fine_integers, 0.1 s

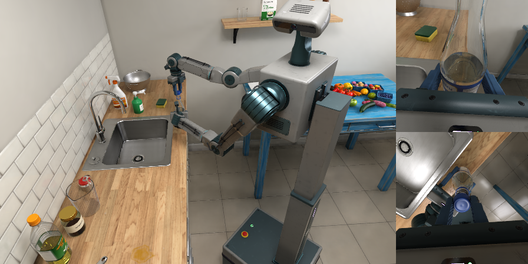R 786 7 258, 0 0 -100, 4 -100 0, 30. L 794 -1 100, 65 -67 -34, -72 -70 0, 65. Camera -320 962 1008, 57 -57 -59, -73 -68 -5
78630,676,25829,31383,591,32,3029,79351,-55,10015,20846,-8840,14560,6548

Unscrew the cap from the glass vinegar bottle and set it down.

78532,668,28602,31380,594,34,0,79236,37,11384,20868,-8794,14588,5536
